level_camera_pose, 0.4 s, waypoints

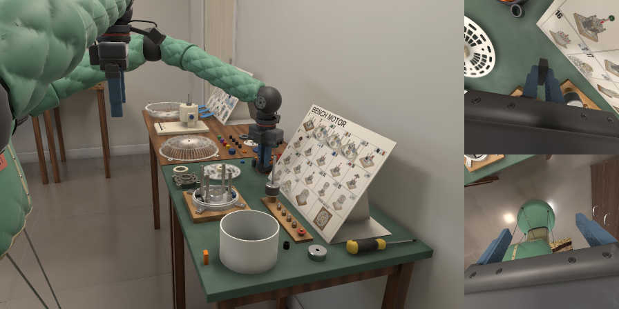R -224 171 732, 0 100 0, 22 0 -98, 110. L 118 452 1135, 0 100 0, 74 0 -67, 13. Camera 540, 1 35 94, 100 -3 0
R444543433500600500522500402110 L529613534500600500574500433013

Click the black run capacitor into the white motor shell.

L520603526500600500537500407000
